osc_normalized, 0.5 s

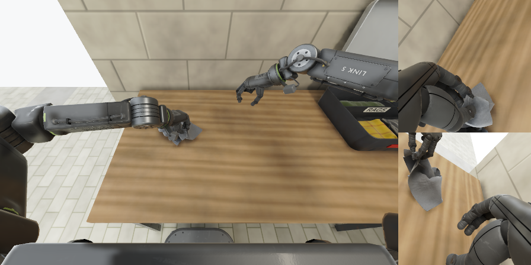R 555 -177 192, 3 7 -100, 43 90 7, 34, tips 12 16 104, 20 63 105, 5 63 105, -8 34 55, -18 33 50. L 469 61 121, 5 -3 -100, -81 58 -6, 0, tips 15 -37 102, 21 -49 105, 4 -49 105, -8 -36 47, -18 -35 43. Base. Head 0 52. Camera 129 0 550, 61 0 -79, 0 -100 0

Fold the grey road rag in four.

[0.000, 0.002, 0.000, 0.000, 0.000, 0.000, 0.16, 0.000, 0.000, 0.000, 0.000, 0.000, 0.000, 0.000, 0.000, 0.000, 0.000, 0.000, 0.000, 0.000, 0.000, 0.000, -0.117, 0.047, 0.014, -0.001, -0.009, -0.078, 1.00, 0.000, 0.000, 0.000, 0.000, 0.000, 0.000, 0.000, 0.000, 0.000, 0.000, 0.000, 0.000, 0.000, 0.000, 0.000, 0.000, 0.000, 0.000, 0.000, 0.000]
